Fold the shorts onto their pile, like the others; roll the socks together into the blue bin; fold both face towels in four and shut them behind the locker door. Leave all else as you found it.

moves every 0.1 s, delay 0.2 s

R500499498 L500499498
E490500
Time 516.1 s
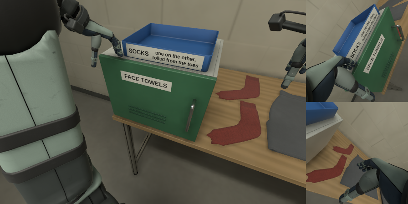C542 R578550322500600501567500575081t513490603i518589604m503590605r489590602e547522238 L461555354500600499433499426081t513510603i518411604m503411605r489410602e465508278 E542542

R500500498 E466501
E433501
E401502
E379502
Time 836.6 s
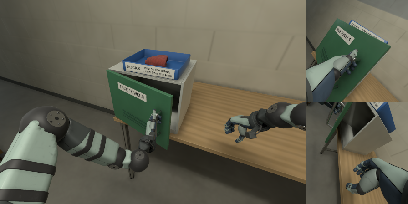C534 R574610345500600500471500596036t513515604i518563606m503563605r489564602e589532256 L508607359587500549549500413000t554420567i520433588m504429593r489434589e435559306 E509534

L482500485501505500500e495503501
L482499485500505499500e480509500
L481499486500505499500e471510499
L480500486500505499500e468511496
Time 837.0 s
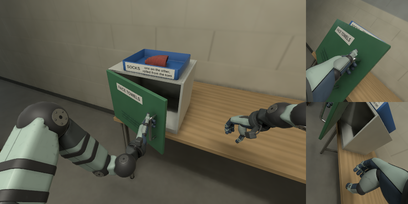C534 R574610345500600500471500596036t513515604i518563606m503563605r489564602e589532256 L502607353590501543543501410000t555420567i520433588m504429593r489434589e435558306 E509534

L481500486500505500500e466509493
L481500487500505500500e466507490
L481499487501506500500e467505488
L481500487500506500500e467506485
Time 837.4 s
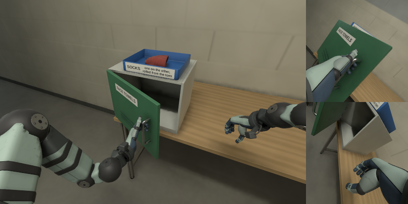C534 R574610345500600500471500596036t513515604i518563606m503563605r489564602e589532256 L494607347593500536536500407000t555420567i520433588m504429593r489434589e421562304 E509534

L481499488500505500500e467504483
L480500489500505500500e469503482
L480500489500506500500e475499482
L480499490500506500500e481496483
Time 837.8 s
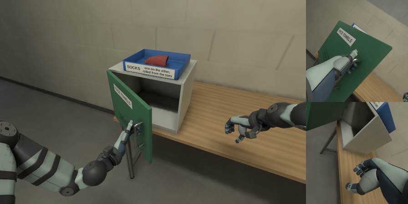C534 R574610345500600500471500596036t513515604i518563606m503563605r489564602e589532256 L486607342596500528528500404000t555420567i520433588m504429593r489434589e406565298 E509534

L480500490500505500500
L480499491500505500500
L481500492500505500500
L483499493500504500500
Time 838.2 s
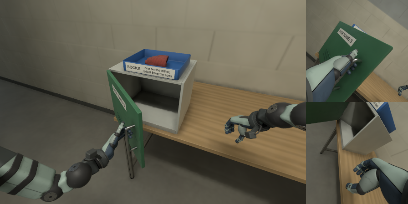C534 R574610345500600500471500596036t513515604i518563606m503563605r489564602e589532256 L477607338598500520520500402000t555420567i520433588m504429593r489434589e396563290 E509534

L487499495500503500500
L491500496500503500500
L495500497
hold
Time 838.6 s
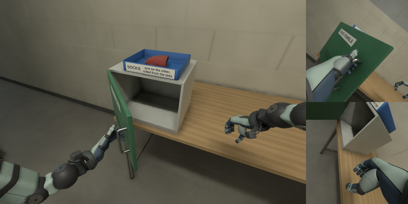C534 R574610345500600500471500596036t513515604i518563606m503563605r489564602e589532256 L470607335599500514514500401000t555420567i520433588m504429593r489434589e391561285 E509534

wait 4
L501499499
hold
hold
hold
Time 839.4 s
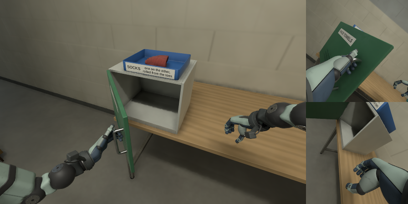C534 R574610345500600500471500596036t513515604i518563606m503563605r489564602e589532256 L469607335599499513513500401000t555420567i520433588m504429593r489434589e391561284 E509534

L497499498501501500500
L493499497501502500500
L488499495500503500500
L484499494500504501500
L481499494500505501500
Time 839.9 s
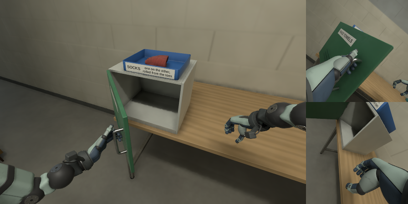C534 R574610345500600500471500596036t513515604i518563606m503563605r489564602e589532256 L467607334599499511511500401000t555420567i520433588m504429593r489434589e390561283 E509534

L479499494500505500500
L479499494500505500500
L479500495500505500500
L479500496500505500500
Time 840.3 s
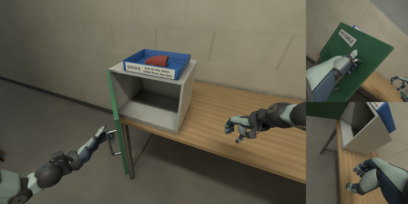C534 R574610345500600500471500596036t513515604i518563606m503563605r489564602e589532256 L460607332600500505505500400000t555420567i520433588m504429593r489434589e387559278 E509534

L479499496500505500500
L479499496500506500500
L479499496500506500500
L478499497501505500500e491508490
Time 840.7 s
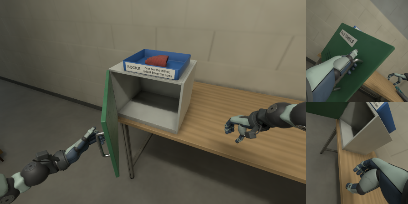C534 R574610345500600500471500596036t513515604i518563606m503563605r489564602e589533256 L450607331600500497497500400000t555420567i520433588m504429593r489434589e385558274 E509534

L478499498501505500500e488512486
L478500499500505500500e490512489
L479499499500505500500e492512492
L479499499500505500500e493513494
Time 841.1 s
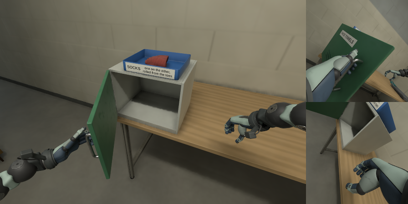C534 R574610345500600500471500596036t513515604i518563606m503563605r489564602e589532256 L441607330599500489489500401000t555420567i520433588m504429593r489434589e381561270 E509534

L479499500500505500500
L480499500500505500500
L480499501500506500500
L480499501500506500500
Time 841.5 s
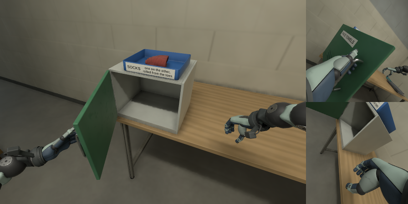C534 R574610345500600500471500596036t513515604i518563606m503563605r489564602e589533257 L431608330598500481481500402000t555420567i520433588m504429593r489434589e378566267 E509534

L480499502500505500500
L484499502500504500500
L488499501500503500500e497519497
L490499500500503500500
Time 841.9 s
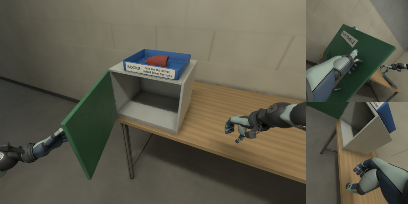C534 R574610345500600500471500596036t513515604i518563606m503563605r489564602e589532256 L422608331596500473473500404000t554420567i520433588m504429593r489434589e375576263 E509534

L491498500
L493497500501502500500
L495497501501502500500
L494498501500502500500e502512504
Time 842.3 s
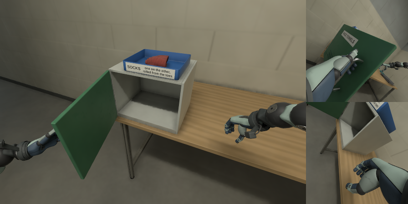C534 R574610345500600500471500596036t513515604i518563606m503563605r489564602e589532256 L416608331595500469469499405000t555420567i520433588m504429593r489434589e374584261 E509534

L494496501500502500500
L494497501501502500500
L496499500501502499500
L496501500500502499500
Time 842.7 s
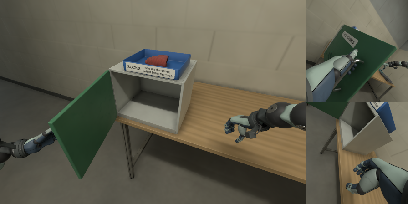C534 R574610345500600500471500596036t513515604i518563606m503563605r489564602e589533256 L413607332594500466466499406000t554420567i520433588m504429593r489434589e374588262 E509534

L494500500e508521510
L493500501500502500500e506519506
L492499501e505516503
L492498501500502500500e505513503
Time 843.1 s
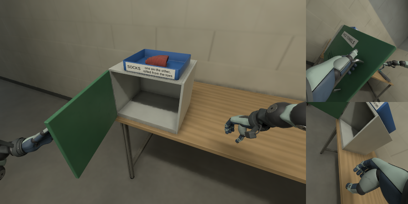C534 R574610345500600500471500596036t513515604i518563606m503563605r489564602e589532256 L409608333593500463463500407000t555420567i520433588m504429593r489434589e378598267 E509534

L493498501500502500500
hold
L500499499
hold
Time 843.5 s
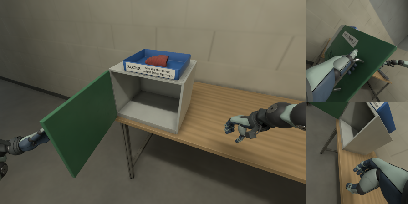C534 R574610345500600500471500596036t513515604i518563606m503563605r489564602e589532256 L406608334592500461461500408000t555420567i520433588m504429593r489434589e379602268 E509534

hold
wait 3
L502498498
hold
hold
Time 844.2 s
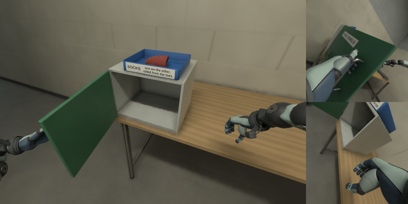C534 R574610345500600500471500596036t513515604i518563606m503563605r489564602e589532256 L406608334592500461461500408000t555420567i520433588m504429593r489434589e379602268 E509534

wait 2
L503499499
L504499500
L504499502
L505499506
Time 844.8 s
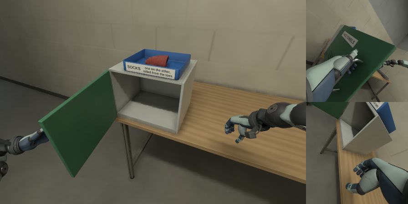C534 R574610345500600500471500596036t513515604i518563606m503563605r489564602e589532256 L407607334592500461461500408000t555420567i520433588m504429593r489434589e379601268 E509534

L505499511
L504499513
L503499512
L500499508
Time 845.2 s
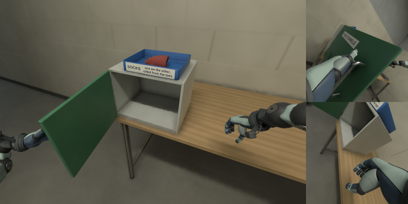C534 R574610345500600500471500596036t513515604i518563606m503563605r489564602e589532256 L408607339592500461461500408000t554420567i520433588m504429593r489434589e381602272 E509534

L497499504
L493499502
L490499502
L487499502
